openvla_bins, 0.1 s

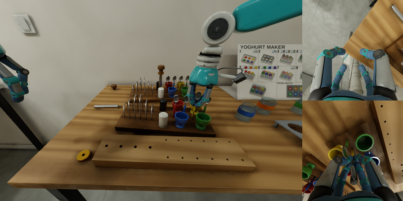R 160 7 369, -3 87 50, -97 9 -22, 1, tips 0 -8 123, 8 0 123, 0 7 124, -7 0 123. L -315 -10 222, 1 86 51, 15 -50 85, 49, tips 0 31 123, 31 0 123, 0 -31 123, -32 0 123. Base. Head 0 30. Camera 283, 0 -86 -50

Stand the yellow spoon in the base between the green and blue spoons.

128 130 129 128 128 128 0 128 128 128 128 128 128 128 128 128 128 128 128 128 128 128 128 128 128 100 128 128 128 128 128 128 128 128 128 128 128 128 128 128 128 128 128
